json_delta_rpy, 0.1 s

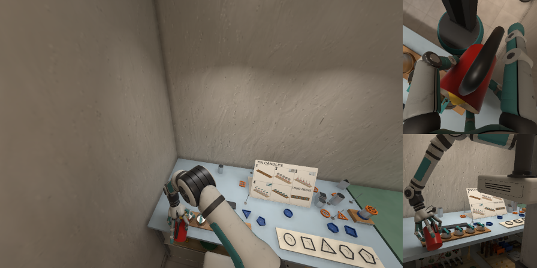R 327 391 922, -39 -28 -88, 31 86 -41, 77, tips 0 -46 146, 99 -33 140, 26 38 146, -27 39 146, -89 -29 145. Base. Camera 29 208 1854, 79 15 -59, 19 -98 0

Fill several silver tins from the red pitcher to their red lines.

{"arm": {"position": {"x": 0.1, "y": -0.9, "z": 0.4}, "rotation": {"roll": -0.1, "pitch": 0.7, "yaw": 0.0}, "grip": 0.39}}
